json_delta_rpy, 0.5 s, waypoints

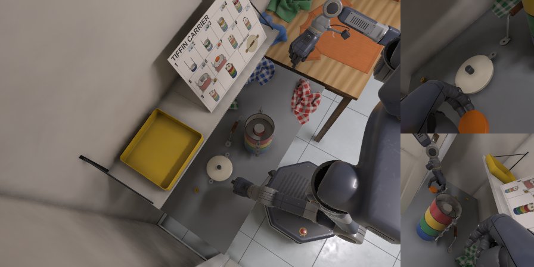R 375 -281 373, 3 13 -99, 25 96 14, 24, tips 15 20 124, 15 74 125, 6 44 74, -10 40 66, -22 39 60. L 324 237 74, 0 0 -100, -100 -2 0, 45, tips 15 -13 124, 24 -73 126, 6 -73 125, -10 -41 57, -22 -41 52. Base. Camera 207 446 1484, 29 -21 -93, -82 -55 -13

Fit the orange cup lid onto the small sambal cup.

{"right": {"position": {"x": 0.1, "y": 0.0, "z": -0.2}, "grip": 0.26, "thumb": {"thumb_x": 0.2, "thumb_y": 0.6, "thumb_z": 0.0}, "index": {"index_x": -0.1, "index_y": -0.8, "index_z": -0.1}, "middle": {"middle_x": 0.0, "middle_y": 0.1, "middle_z": -0.1}, "ring": {"ring_x": -0.1, "ring_y": 0.0, "ring_z": -0.1}, "little": {"little_x": 0.3, "little_y": 0.0, "little_z": 0.1}}, "left": {"position": {"x": 4.2, "y": -28.7, "z": 101.0}, "rotation": {"roll": -0.1, "pitch": 0.0, "yaw": 3.1}, "grip": 0.31, "thumb": {"thumb_x": 1.7, "thumb_y": -23.1, "thumb_z": -3.9}, "index": {"index_x": -1.5, "index_y": 11.6, "index_z": -2.3}, "middle": {"middle_x": -0.3, "middle_y": 9.4, "middle_z": -2.8}, "ring": {"ring_x": -0.1, "ring_y": -0.5, "ring_z": -0.4}, "little": {"little_x": 0.1, "little_y": -0.3, "little_z": -0.8}}, "base": {"forward": -0.1, "left": -0.1, "turn_left": 0.0}}
